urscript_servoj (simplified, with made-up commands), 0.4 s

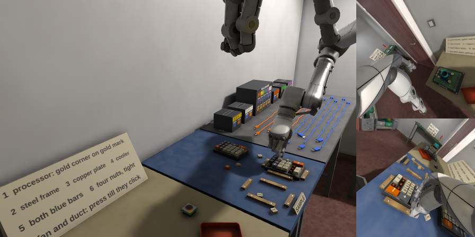R joints -47 65 -15 131 26 -24 11, 248 -405 42, 0 0 -100, 87 50 0, 3, tips 18 38 122, 19 65 124, 7 48 73, -10 44 65. L joints 98 46 -63 85 -109 88 -121, 673 47 521, 0 0 -100, -100 0 0, 104, tips 9 10 133, 25 -112 135, 6 -113 135, -11 -113 131. Torso joints 862. Base. Camera 874 288 542, -28 -89 -36, -95 32 -4
right: servoj([-0.8135, 1.1334, -0.2626, 2.2919, 0.4521, -0.4191, 0.1834])
right: rq_move(248)
right: set_thumb([0.018, 0.038, 0.122])
right: set_index([0.019, 0.065, 0.124])
right: set_middle([0.007, 0.048, 0.073])
right: set_ring([-0.010, 0.044, 0.065])
left: servoj([1.7085, 0.7996, -1.0949, 1.4819, -1.8937, 1.5332, -2.1136])
left: rq_move(0)
left: set_thumb([0.009, 0.010, 0.133])
left: set_index([0.025, -0.112, 0.135])
left: set_middle([0.006, -0.113, 0.135])
left: set_ring([-0.011, -0.113, 0.131])
set_torso([0.862])
set_base([0.000, 0.000, 0.0000])

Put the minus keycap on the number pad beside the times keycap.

right: servoj([-0.7958, 1.1157, -0.2764, 2.2744, 0.4522, -0.4171, 0.1821])
right: rq_move(251)
right: set_middle([0.007, 0.048, 0.072])
set_base([0.000, 0.000, 0.0002])
